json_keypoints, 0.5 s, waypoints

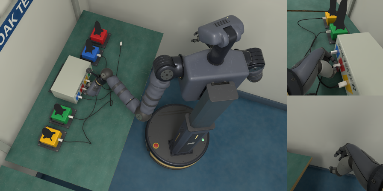R 451 -81 143, 32 56 -76, 87 -50 -1, 23, tips 15 21 125, 15 73 125, 6 44 74, -10 40 66, -21 40 59. L 201 657 48, 45 48 -75, 87 -41 26, 0, tips 16 -37 123, 16 -58 124, 6 -45 62, -10 -43 56, -22 -42 51. Base. Camera -563 477 1635, 39 -10 -91, -14 -99 5
{"right": {"points": [412.6, -148.0, 234.9, 432.2, -69.8, 143.4, 469.4, -91.2, 143.2], "thumb": [15.2, 20.5, 124.7], "index": [15.3, 73.1, 125.2], "middle": [6.0, 43.7, 74.3], "ring": [-10.1, 39.9, 65.9], "little": [-21.1, 39.6, 59.4]}, "left": {"points": [146.8, 599.4, 139.0, 209.4, 652.7, 51.0, 191.9, 660.9, 45.8], "thumb": [15.6, -37.3, 122.7], "index": [16.2, -57.7, 124.1], "middle": [6.3, -44.9, 62.4], "ring": [-10.1, -43.3, 55.8], "little": [-21.9, -41.6, 50.7]}, "base": [0.0, 0.0, 0.000]}

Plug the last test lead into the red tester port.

{"right": {"points": [413.8, -146.0, 234.6, 433.2, -68.0, 142.9, 470.4, -89.4, 142.7], "thumb": [15.1, 20.6, 124.8], "index": [15.1, 73.2, 125.1], "middle": [6.0, 43.7, 74.4], "ring": [-10.2, 39.9, 65.8], "little": [-20.8, 39.6, 59.6]}, "left": {"points": [171.4, 595.3, 140.3, 216.0, 658.0, 47.7, 198.0, 666.6, 47.0], "thumb": [21.3, -63.3, 110.7], "index": [21.1, -31.1, 110.9], "middle": [6.3, -44.7, 63.1], "ring": [-10.6, -43.7, 55.2], "little": [-21.5, -41.6, 50.7]}}
